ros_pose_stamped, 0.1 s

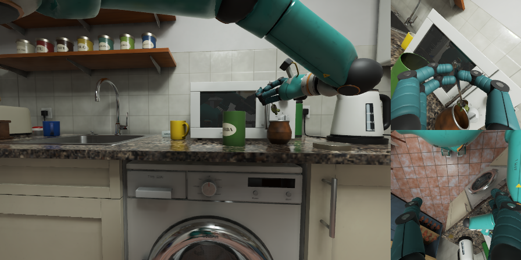R 303 16 390, 0 0 -100, 0 100 0, 126, tips 0 -75 146, 12 74 147, -12 74 147. L 672 306 195, 30 95 8, 72 -28 64, 4, tips 0 11 129, 12 -14 130, -12 -7 130. Camera 157 69 82, 65 76 -5, 76 -65 0
right_pose: {position: {x: 0.3035, y: 0.0160, z: 0.3904}, orientation: {x: 0.000, y: -1.000, z: 0.000, w: 0.000}}
right_gripper: {position: 0.1261}
right_thumb: {thumb_x: 0.0000, thumb_y: -0.0749, thumb_z: 0.1456}
right_index: {index_x: 0.0115, index_y: 0.0736, index_z: 0.1467}
right_middle: {middle_x: -0.0115, middle_y: 0.0736, middle_z: 0.1467}
left_pose: {position: {x: 0.6716, y: 0.3060, z: 0.1948}, orientation: {x: -0.377, y: -0.565, z: -0.704, w: 0.209}}
left_gripper: {position: 0.0037}
left_thumb: {thumb_x: 0.0000, thumb_y: 0.0106, thumb_z: 0.1289}
left_index: {index_x: 0.0115, index_y: -0.0136, index_z: 0.1299}
left_middle: {middle_x: -0.0115, middle_y: -0.0069, middle_z: 0.1303}

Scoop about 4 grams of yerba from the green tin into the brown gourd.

right_pose: {position: {x: 0.3038, y: 0.0161, z: 0.3903}, orientation: {x: 0.000, y: -1.000, z: 0.000, w: 0.000}}
left_pose: {position: {x: 0.6582, y: 0.3226, z: 0.2227}, orientation: {x: -0.428, y: -0.574, z: -0.637, w: 0.286}}
left_gripper: {position: 0.0006}
left_thumb: {thumb_x: 0.0000, thumb_y: 0.0077, thumb_z: 0.1270}
left_index: {index_x: 0.0115, index_y: -0.0126, index_z: 0.1295}
left_middle: {middle_x: -0.0115, middle_y: -0.0048, middle_z: 0.1291}
